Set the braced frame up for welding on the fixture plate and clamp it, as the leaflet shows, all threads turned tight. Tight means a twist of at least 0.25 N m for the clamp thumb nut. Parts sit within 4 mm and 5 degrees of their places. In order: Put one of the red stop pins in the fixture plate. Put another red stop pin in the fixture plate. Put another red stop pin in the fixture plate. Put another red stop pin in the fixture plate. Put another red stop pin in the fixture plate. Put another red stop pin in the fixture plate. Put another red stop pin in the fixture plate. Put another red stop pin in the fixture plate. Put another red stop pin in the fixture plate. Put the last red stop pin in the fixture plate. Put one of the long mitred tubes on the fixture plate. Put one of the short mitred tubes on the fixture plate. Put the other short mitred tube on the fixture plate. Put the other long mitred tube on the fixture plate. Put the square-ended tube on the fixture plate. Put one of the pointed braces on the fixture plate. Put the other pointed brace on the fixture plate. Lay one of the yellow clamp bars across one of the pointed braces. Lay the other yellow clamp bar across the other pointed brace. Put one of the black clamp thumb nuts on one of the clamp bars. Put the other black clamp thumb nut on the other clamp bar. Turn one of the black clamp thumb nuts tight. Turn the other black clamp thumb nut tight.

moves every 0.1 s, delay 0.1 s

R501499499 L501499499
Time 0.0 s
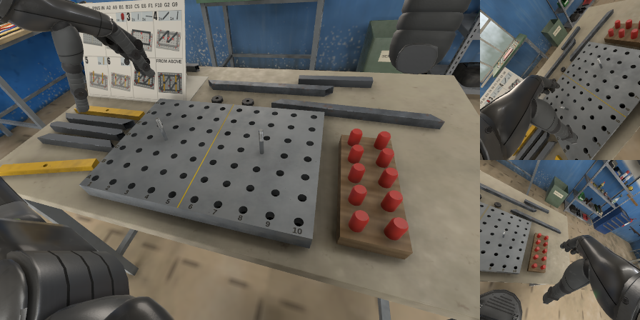C547 R523508282500600500560500580096t515488623i521606624m504606625r487607622l472604602e572482221 L447541334500600500440500420096t515512623i521394624m504394625r487393622l472396602e385553304 E538539

R500496498e501501509 L500496499
R499488497e504501518 L500492499499500501500e502493503
R500481498501500500500e504497522 L501485499e504488507
R501480500e502494520 L501477499501500500500e505485507
R502485501500500500500e502496516 L502480500e505488507
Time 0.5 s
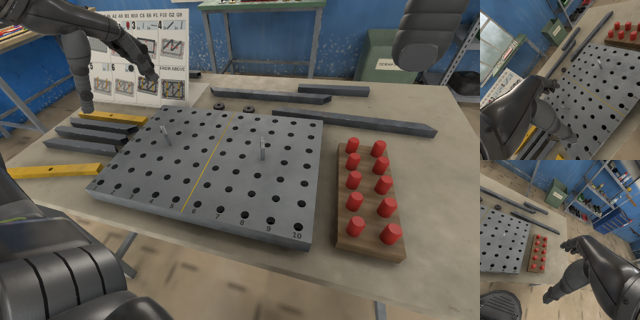C546 R524508284500600501560499580096t515488623i521606624m504606625r487607622l472604602e576487228 L449542336500600499440499420096t515512623i521394624m504394625r487393622l472396602e388556308 E538539

R503494501499500500500e501500511 Le506497508
hold
hold
R501499500
R501499499
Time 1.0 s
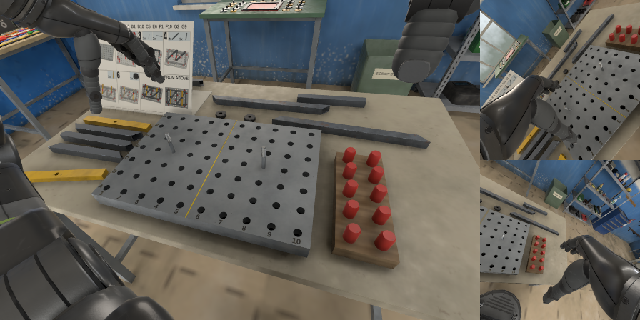C545 R526510287500600500561500580096t515488623i521606624m504606625r487607622l472604602e578491234 L450543338500600500440500420096t515512623i521394624m504394625r487393622l472396602e392557312 E538539

hold
hold
Li501500500r500508501l500501501
Li502500500m501500500r500538496l502520507
Li502500500m502500500r502563471l505552498
Lr502554450l507562471
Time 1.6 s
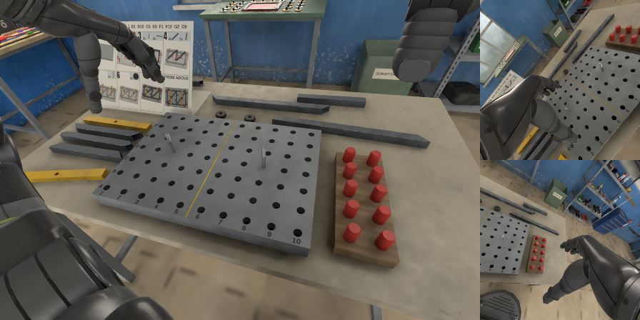C545 R526510287500600500561500580096t515488623i521606624m504606625r487607622l472604602e578491234 L450543338500600500440500420096t515512623i522395624m504394625r487407623l472401605e392557312 E538539

Lr502527451l505541452
Lr501505473l502514462
Ll500500482
Lr500499497
L501499500l501500498
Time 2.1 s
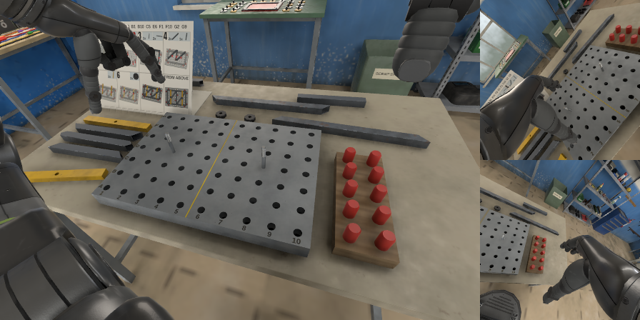C545 R526510287500600500561500580096t515488623i521606624m504606625r487607622l472604602e578491234 L450543338500600500440500420096t515512623i523394624m506394625r490460568l478462562e392557312 E538539

L502499500
L502500501l500500499
L503500501499500499500
L503501502
L504501502499499499500
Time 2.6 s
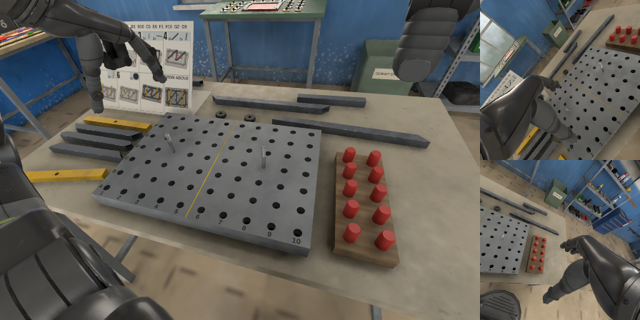C545 R526510287500600500561500580096t515488623i521606624m504606625r487607622l472604602e578491234 L451543339501600499440500420096t515512623i523394624m506394625r490460566l478461560e392557312 E538539

L504501503499499499500e503503502
L506502504499499498500e504505504
L506502504499499498500e504505504
L507503505498499498500e503504503
L508502505498499498500e503502503
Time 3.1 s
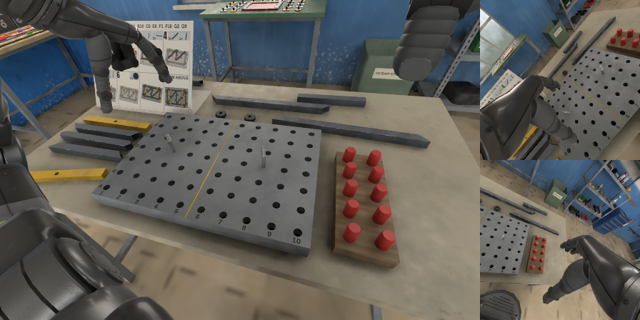C545 R526510287500600500561500580096t515488623i521606624m504606625r487607622l472604602e578491234 L453544341503600497441500419096t515512623i523394624m506394625r490459566l478461560e393558313 E538539

L509503506498499498500e503502503
L510504506498499498500e505504505
L511504507498499498500e506504506
L512503507498499498500e505505506
L513504507498499498500e505502505
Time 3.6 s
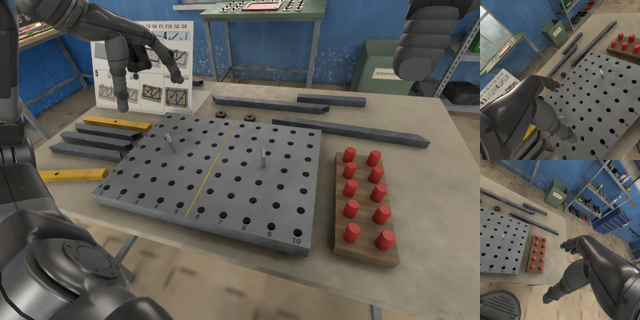C545 R526510287500600500561500580096t515488623i521606624m504606625r487607622l472604602e578491234 L458546344507600493442498418096t515512623i523394624m506394625r490459566l478461560e394559316 E538539

L514504507498499498500e506502506
L514504507498499498500e507503507
L515504508498499498500e508503508
L517504508498499498500e508502508
L517503507499499499500e508501508
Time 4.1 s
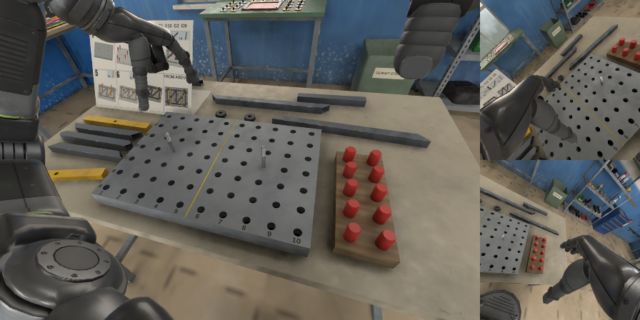C545 R526510286500600500561500580096t515488623i521606624m504606625r487607622l472604602e578491234 L465549348510599489444497417096t515512623i523394624m506394625r490459566l478461560e397559318 E538539

L518503507499499499500e510499509
L518503507e510500509
L519503507499499500500e508497508
L518502507499498500500e506494506
L518501507500498500500e505492505
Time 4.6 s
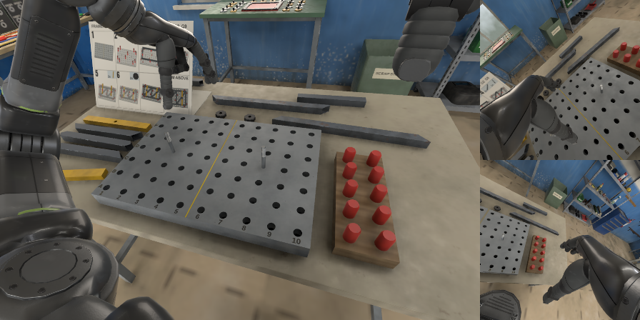C545 R526510287500600500561500580096t515488623i521606624m504606625r487607622l472604602e578490234 L473551352511599487445495417096t515512623i523394624m506394625r490459566l478461560e401559323 E538539

L517502506e505491504
L516502506501498501500e504491504
L515501506501498501500e505489504
L514501506501497502500e503488503
L513501506501497502500e502487502
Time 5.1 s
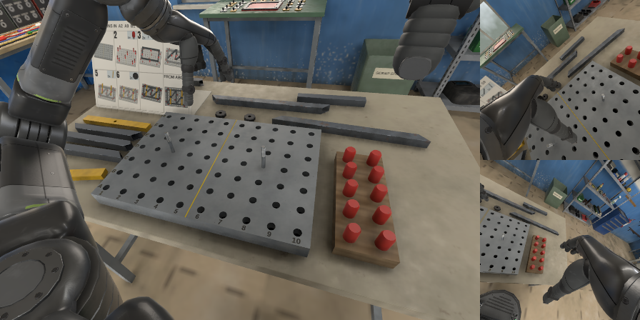C545 R526510286500600500561500580096t515488623i521606624m504606625r487607622l472604602e578491234 L481552356510599488448495415096t515512623i523394624m506394625r490459566l478461560e405554326 E538539

L511501506502498502500e503489502
L510501506502498502500e502489502
L508501507502497502500e503489502
L506500507502496502500e501489500
Re500498500 L505500506502496502500e501489499
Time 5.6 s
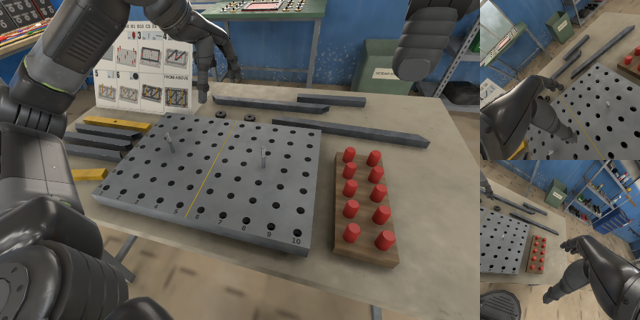C545 R526510287500600500561500580096t515488623i521606624m504606625r487607622l472604602e578491234 L486554360507599491452495412096t515512623i523394624m506394625r490459566l478461560e407548327 E538539

Re499500500 L504499506502496502500e500488498
L503500506502497502500e501489498
L502498506503497502500e499489497
L501499506503497502500e498491497
L499499506503496501500e500493498
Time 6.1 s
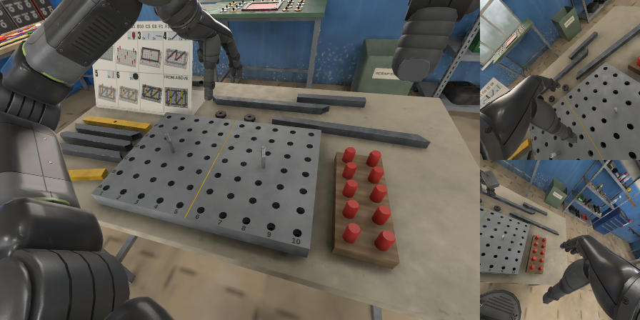C545 R526510287500600500561500580096t515488623i521606624m504606625r487607622l472604602e578491234 L487554364503600495458497409096t515512623i523394624m506394625r490459566l478461560e408542327 E538539

L499499506502496501500e498493497
L498498505502497501500e499492497
L498498504502497502500e499494498
L498499503e499495498
L499499503501498501500e499495498
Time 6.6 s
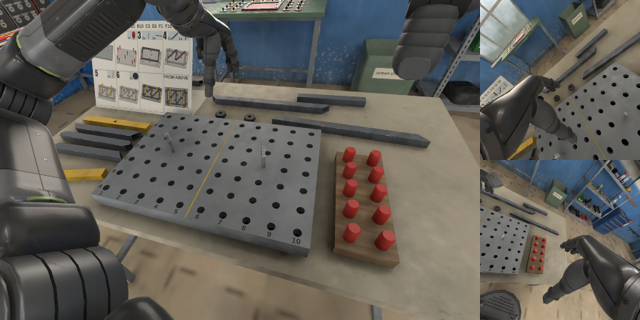C545 R526510287500600500560500580096t515488623i521606624m504606625r487607622l472604602e577491234 L486554367501600499463499407096t515512623i523394624m506394625r490459566l478461560e407539326 E538539

L499499503501498500500e498495497
L499499502501498501500
hold
hold
L500499499
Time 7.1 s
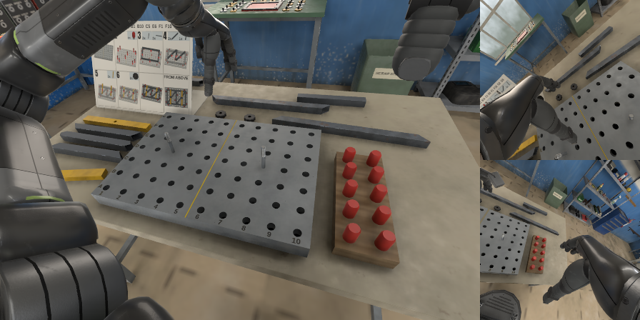C545 R526510287500600500561500580096t515488623i521606624m504606625r487607622l472604602e578490234 L485554369500600500466500406096t515512623i523394624m506394625r490459566l478461560e407536325 E538539

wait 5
L501498498
L501497498
hold
hold
hold
hold
Ri501500500r500492501l500499501
Ri502500500m501500500r500462496l502480507
Rm502500500r502437471l505448498
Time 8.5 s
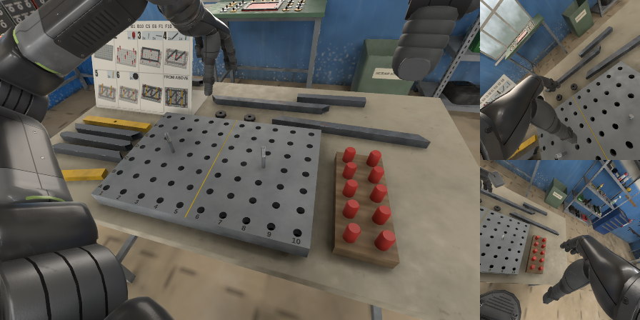C545 R526510287500600500561500580096t515488623i521606624m504606625r487605622l472604602e578490234 L485554369500600500466500406096t515512623i523394624m506394625r490459566l478461560e407536325 E538539

Ri502500500m502500500r502446450l507438471
Rr502474451l505459452
Rr501495473l502486462
Rl500500482
Rr501500498
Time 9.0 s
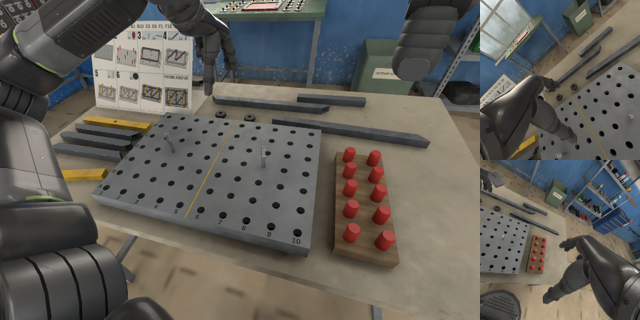C545 R526510287500600500561500580096t515488623i524605624m506606625r490540569l478538565e578490234 L485554369500600500466500406096t515512623i523394624m506394625r490459566l478461560e407536325 E538539

R500500499500500501500r500500498l501500498
R500501499500500503500
R501503501499499506500r500500499
R501505503498499510500l500501500e509506502
R501507505497499514500e513509502
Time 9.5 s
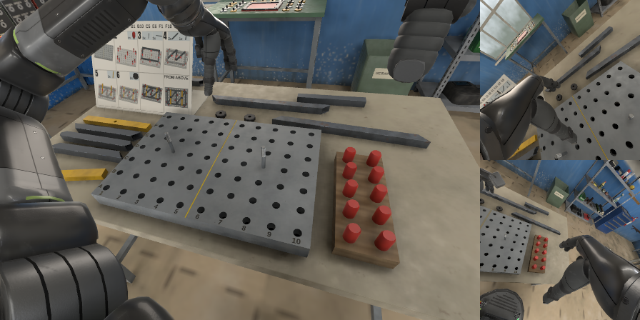C545 R526511287496600499560503580096t515488623i524605624m506606625r490540566l479538560e579491235 L485554369500600500466500406096t515512623i523394624m506394625r490459566l478461560e407536325 E538539

R500508505496499518500e517512502
R500510506495499523500e523517502
R499509507495500528500e527521501
R499508507494502533500e530525500
R500504508493504537500e532528498
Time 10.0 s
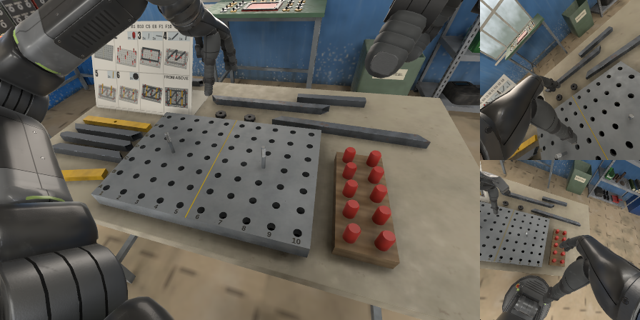C545 R524515290462592491553529579096t515488623i524605624m506606625r490540566l479539560e589499235 L485554369500600500466500406096t515512623i523394624m506394625r490459566l478461560e407536325 E538539

R502499509491506541500e533533497
R506494511489508545500e535538494 L500499498
R513490513488511548500e535542491
R523485517486514552500e535545487
R535482522484517554500e533548483
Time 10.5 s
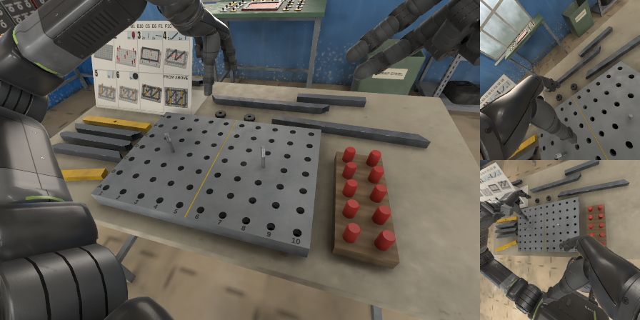C545 R524512296410541488524572565096t515488623i524605624m506606625r490540566l479539560e606516233 L485554368500600500466500406096t515512623i523394624m506394625r490459566l478461560e407536325 E538539

R550482527482521556500e530549479
R567487532479524558500e528553473
R586496535477526560500e524553469
R605511537475529561500e520552464
R619527535473531561500e515547462
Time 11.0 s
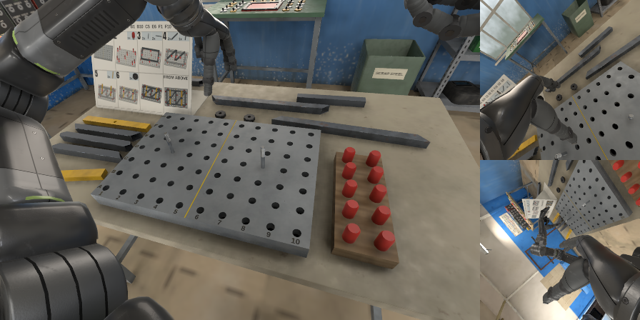C545 R552502313419449527461583540096t515488623i524605624m506606625r490540566l479539560e621541221 L485554369500600500466500406096t515512623i523394624m506394625r490459566l478461560e407536325 E538539

R626537531473532561500e510537464
R629541526473532562500e506523471
R627541519475532561500e503512481
R622540511479531561500e501502489
R615543501483531560500
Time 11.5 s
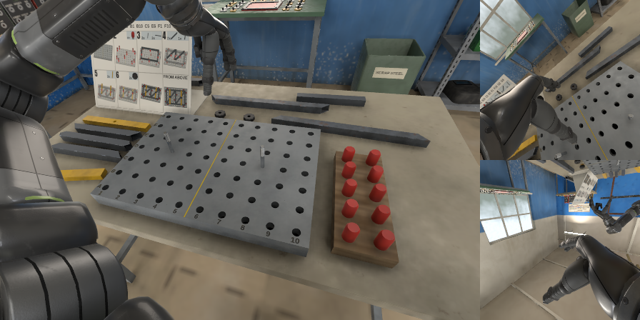C545 R618519331521440577417531547096t515488623i524605624m506606625r490540566l479539560e625556206 L485553368500600500466500406096t515512623i523394624m506394625r490459566l478461560e406536325 E538539

R605547491485531559500
R596551480488532559500
R581549471491533557500
R565545465493532553500e499486505
R549536463496531549500e498481505
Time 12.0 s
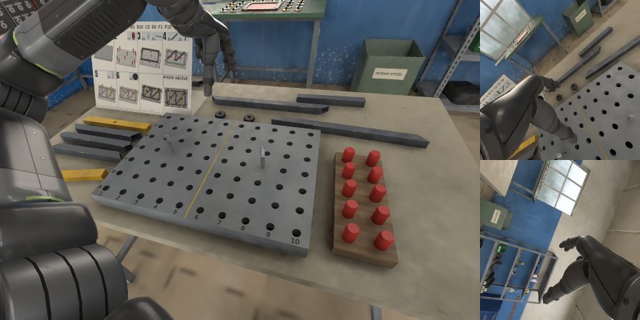C545 R673548325584521551455474585096t515488623i524605624m506606625r490540566l479539560e625553205 L485554369500600500466500406096t515512623i523394624m506394625r490459566l478461560e406537325 E538539

R537526461498531546500e497478506
R525518462500530542500e497478508
R516509463501529538500e497477510
R508503466501527534500e495478508
R502498469502525530500e496480508
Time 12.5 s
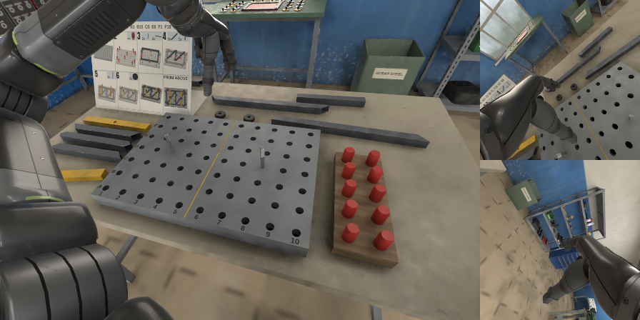C545 R690565305556582510529470591096t515488623i524605624m506606625r490540566l479539560e624543207 L485554369500600500466500406096t515512623i523394624m506394625r490459566l478461560e406537325 E538539

R498495472502522526500e496481506
R496494476502520523500e495483505
R494491480502517519500e497485505
R494491484502513516500e495488505
R494492487502510513500
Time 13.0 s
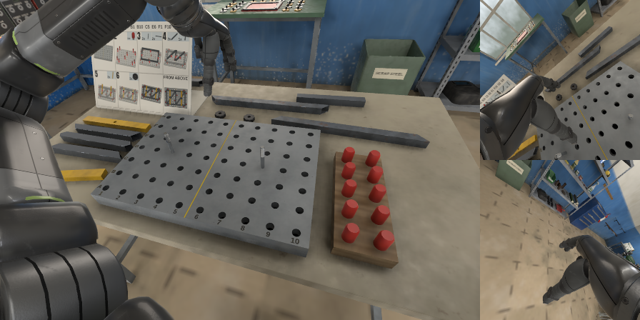C545 R688564291515599499570490571096t515488623i524605624m506606625r490540566l479539560e622534210 L485554369500600500466500406096t515512623i523394624m506394625r490459566l478461560e406537325 E538539

R495494490501508509500
R496495494501505506500
R498496497
R499498498500501501500
hold
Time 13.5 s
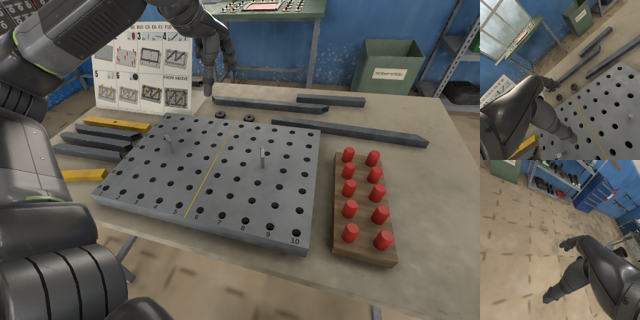C545 R686562287500600500579500562096t515488623i524605624m506606625r490540566l479539560e621532210 L485554369500600500466500406096t515512623i523394624m506394625r490459566l478461560e406537325 E538539

hold
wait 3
R499498498
hold
hold
hold
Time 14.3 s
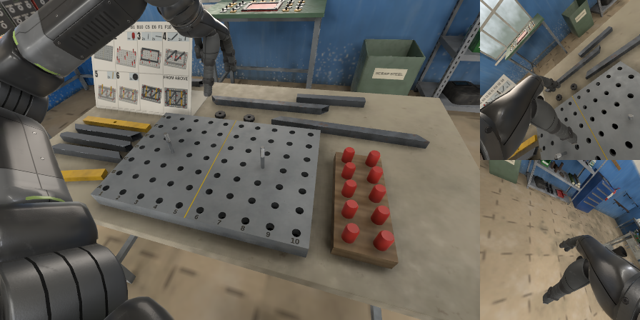C545 R686561287500600500579500561096t515488623i524605624m506606625r490540566l479539560e621532210 L485554369500600500466500406096t515512623i523394624m506394625r490459566l478461560e406537325 E538539

E498500
E481501
E452502
E417504
E391505
E383505
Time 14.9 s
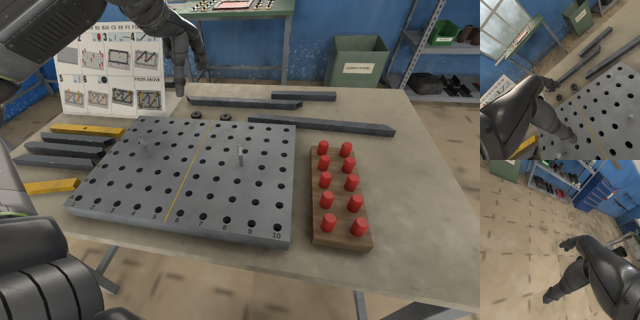C546 R675561314500600500569500572096t515488623i524605624m506606625r490540566l479539560e623531228 L464553365500600500480500402096t515512623i523394624m506394625r490459566l478461560e393536310 E529539

E395504
E425503
hold
hold
hold
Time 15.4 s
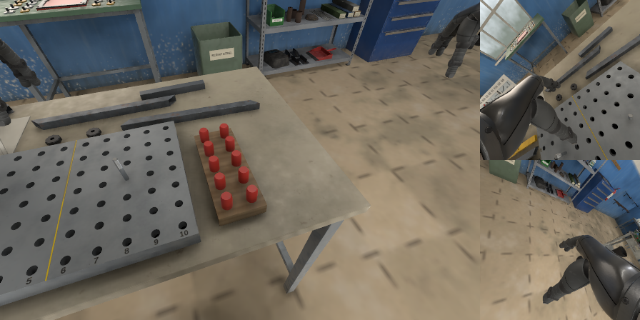C548 R615560386500600500527500596096t515488623i524605624m506606625r490540566l479539560e610531286 L405553332500600500529500404096t515512623i523394624m506394625r490459566l478461560e368535250 E501541

hold
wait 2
R500500499i500498501
R500508499t500506501i500491501m500494500
R500517499t500511501i500486501m500488500
R500523498t500511501i500488500m500488500
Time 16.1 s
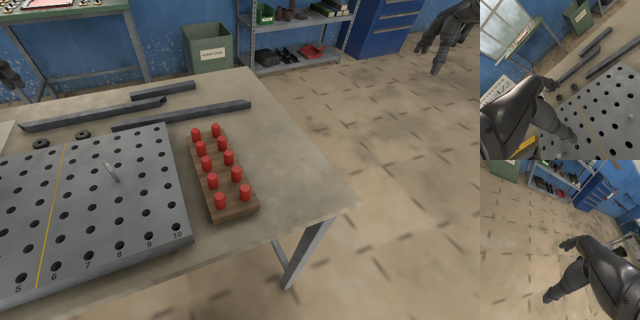C548 R612561388500600500525500597096t515489623i524602625m506605625r490540566l479539560e609531288 L403553330500600500531500405096t515512623i523394624m506394625r490459566l478461560e368535247 E500541

R500522498t500512500i500490500m500488500e507506497
R501514499t500513500i500489500m500488500
R500504499t500512500i500489500m500488500
Rt500513500i500489500m500488500
Rt500511500i500489500m500488500
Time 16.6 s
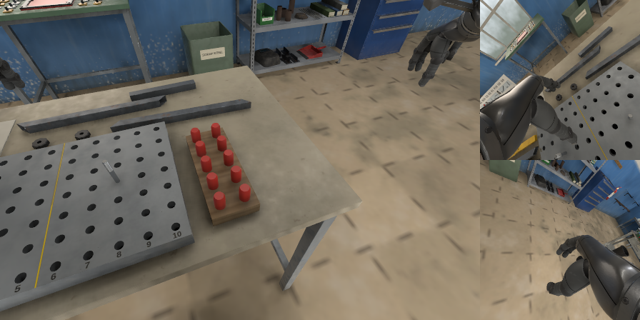C548 R612570388500600500525500597059t515509624i524582626m506585625r490540566l479539560e611534287 L403553330500600500531500405096t515512623i523394624m506394625r490459566l478461560e368535247 E500541

Rt500510500i500495500m500493500
Rt500502500i500496500m500495500
Rt500502500m500497500 B499504501
Ri500497500l500500499 B497512501
Rt501510498i499494498m500495498r500501498l500500498 B495522502
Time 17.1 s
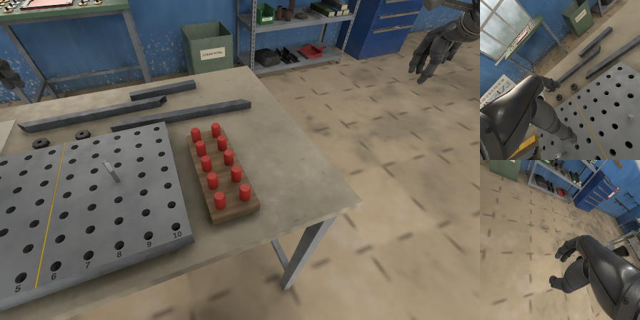C548 R612570388500600500525500597038t515520624i524572626m506573625r490540566l479539560e611534287 L403552330500600500531500405096t515512623i523394624m506394625r490459566l478461560e367535247 E500541

Rt500501500i500499500m500499500r500501500l500499500 B493530503
Rt500500501i500502500 B492538505
Rt499497501r500500501l500500501 B490546506
Rm500501500 B488553507
B487558507
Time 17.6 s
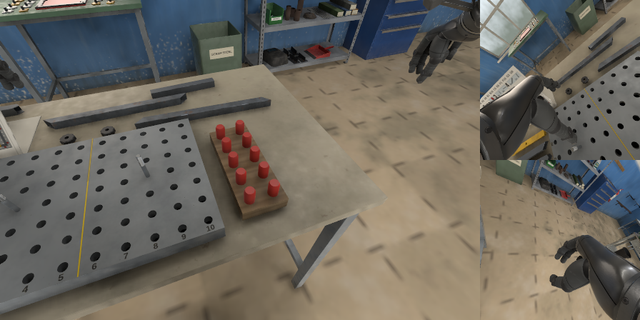C548 R612570388500600500525500597034t515522625i524571625m506571625r490541566l478539560e611534287 L403552330500600500531500405096t515512623i523394624m506394625r490459566l478461560e367536247 E500541

B486563507
B485567508
B484569508
B484570509
B484571508
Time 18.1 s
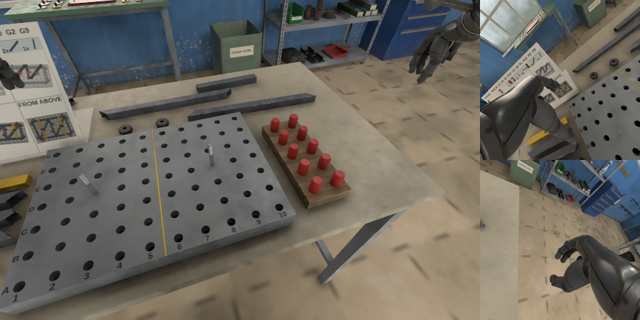C548 R612570388500600500525500597034t515522625i524571625m506571625r490540566l478539560e611534287 L403553330500600500531500405096t515512623i523394624m506394625r490459566l478461560e368535247 E500541

B484569508
B485566508
B486564508
B487559507
B488553506
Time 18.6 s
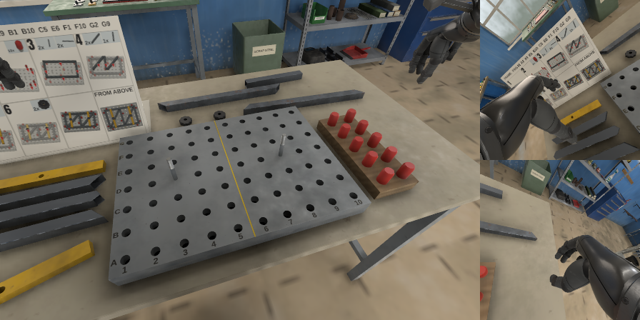C548 R612570388500600500525500597034t515522625i524571625m506571625r490540566l478539560e612534287 L403553330500600500531500405096t515512623i523394624m506394625r490459566l478461560e368535247 E500541

B489546506
B491538505
B493530504
B495522502
B497513501
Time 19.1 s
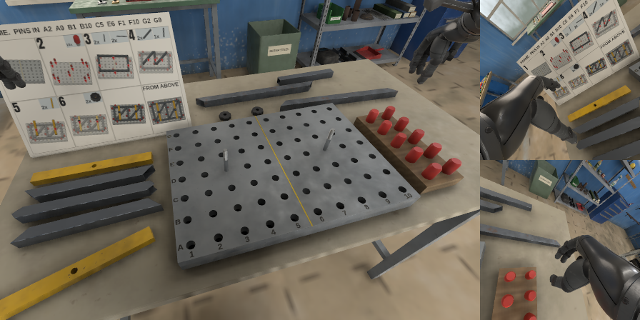C548 R613570388500600500525500597034t515522625i524571625m506571625r490540566l478539560e612534287 L404553330500600500531500405096t515512623i523394624m506394625r490459566l478461560e369535248 E500541

hold
hold
hold
hold
hold
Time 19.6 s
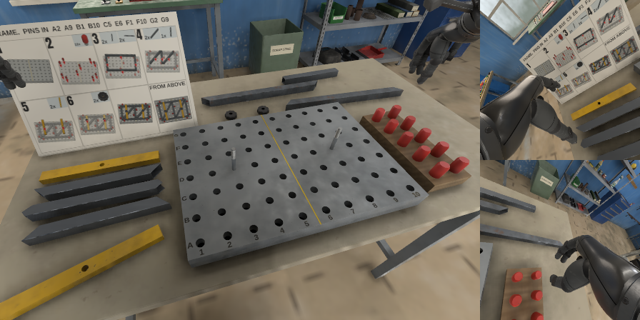C548 R612570388500600500525500597034t515522625i524571625m506571625r490540566l478539560e611534287 L403552330500600500530500405096t515512623i523394624m506394625r490459566l478461560e368535247 E500541

hold
hold
hold
R500508498
R498517498
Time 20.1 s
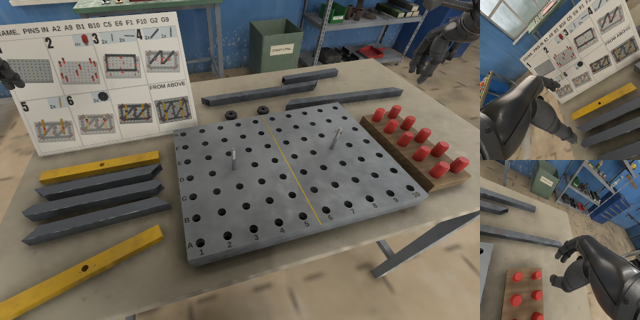C548 R612570388500600500525500597034t515522625i524571625m506571625r490540566l478539560e612534287 L403553330500600500531500405096t515512623i523394624m506394625r490459566l478461560e368535247 E500541

R499527498
R499531499
R500530499
R500523499
R501512499
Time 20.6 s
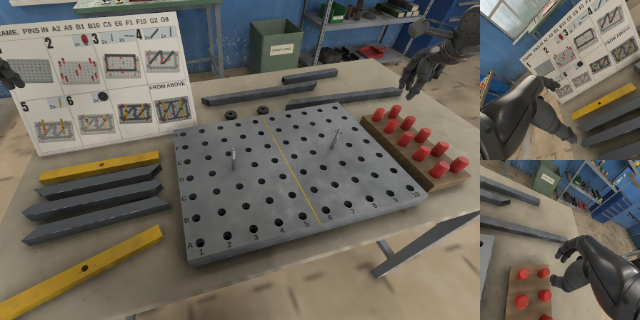C548 R611583388500600500525500597034t515522625i524571625m506571625r490540566l478539560e614539286 L403553330500600500531500405096t515512623i523394624m506394625r490459566l478461560e368535247 E500541

hold
hold
hold
hold
R498505499500499500500
R497512498t500504500i500498500m500498500
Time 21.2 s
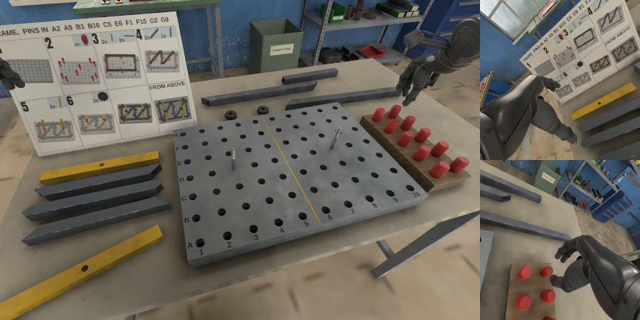C548 R612587388500600500525500597034t515522625i524571625m506571625r490540566l478539560e615541286 L403553330500600500531500405096t515512623i523394624m506394625r490459566l478461560e368535247 E500541

R497517498t500506500i500492500m500492500
R499517498i500490500m500490500e501504500
R500516499t500505500i500495500m500495500e500503500
R500513499t500505500i500496500m500496500
R500508499t500505498i500499499m500499499l501500499
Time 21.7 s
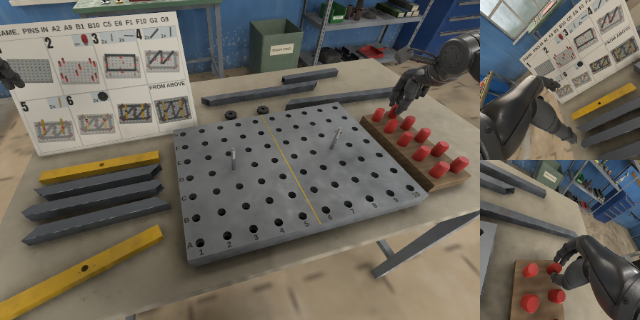C548 R611595388500600500524500597020t515528625i524563625m506563625r490540566l478539560e615543285 L403553330500600500531500405096t515512623i523394624m506394625r490459566l478461560e368535247 E500541

Rt501512496i499495498m500495498r500500498l501500498
Rt502520493i499492497m500492496r500500497l501500497
hold
Rt502520494i499491498m500491497r500500497l501500497
Rr500500497
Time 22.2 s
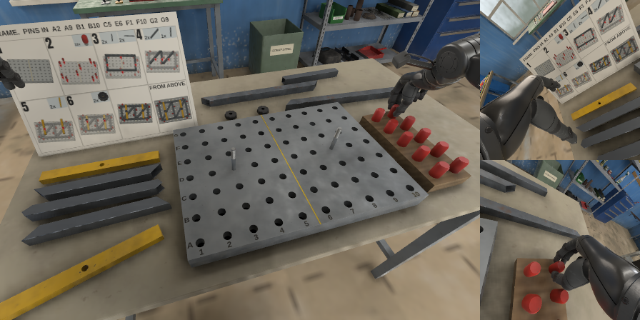C548 R611597387500600500524500597016t515530624i524561625m506562624r490540563l479539557e615544286 L403553330500600500531500405096t515512623i523394624m506394625r490459566l478461560e368535247 E500541

Rl500500498
Ri498492497m499491496r500500497l500500498
hold
Rr499501497l500501498
hold
R500495500
R500488500r500501498l500501499
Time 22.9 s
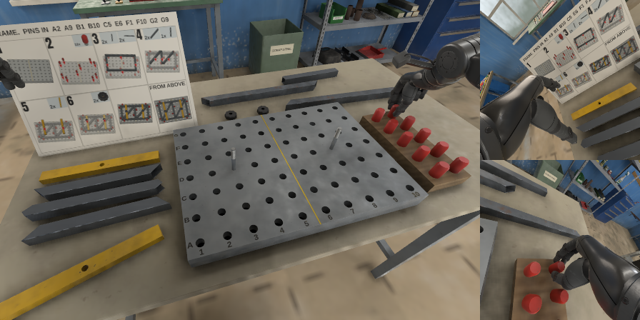C548 R611597388500600500524500597016t515530624i524561625m506562625r490541558l479540553e615544286 L403553330500600500531500405096t515512623i523394624m506394625r490459566l478461560e368535247 E500541

R500479499
R500474499
R498470494501498500500
R494465485500496500500t501519494r500502499l500501499
R489465473500493500500
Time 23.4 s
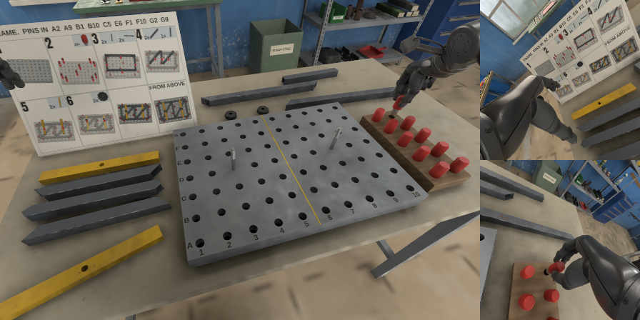C548 R610588387500600500523500597016t515531624i524561625m506562625r490542556l478541552e615541285 L403553330500600500531500405096t515512623i523394624m506394625r490459566l478461560e368535247 E500541

R483472461500489500500e522490470 Le500501501
R480483453500487500500e525496463
R478490449499486500500e524500462
R478496449499486500500
R478498450499486501500
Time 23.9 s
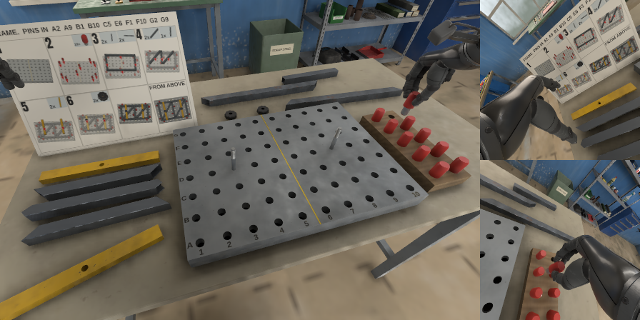C548 R602576368501600501505499600016t515531624i524561625m506562625r490543555l478542551e626538269 L403552330500600500531500405096t515512623i523394624m506394625r490459566l478461560e368536247 E500541

R479501450499486501500
R479503452499486501500
R480507456500487500500
R482513460499488500500
R486518468499491500500
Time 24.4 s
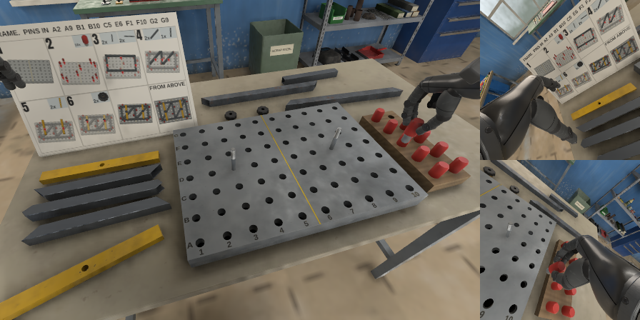C548 R592577344500600501481499598016t515531624i524561625m506562625r490543555l478542551e635544253 L403553330500600500531500405096t515512623i523394624m506394625r490459566l478461560e368536248 E500541

R491521479499494501500
R495518489
R498509496
hold
hold
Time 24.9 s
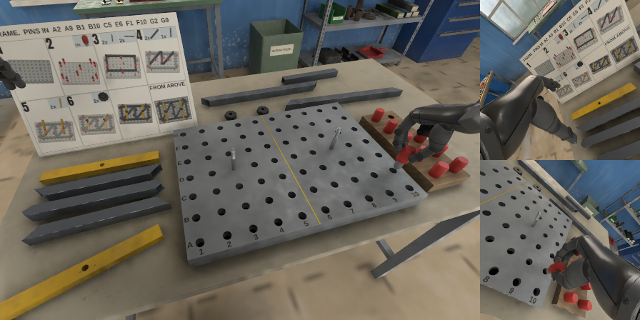C548 R588586335500600500472500596016t515531624i524561625m506562625r490543555l478542551e637548246 L403553330500600500531500405096t515512623i523394624m506394625r490459566l478461560e368536248 E500541

hold
R499501498501500500500
R498504498
R498507498501500500500
R499507499
R500508499
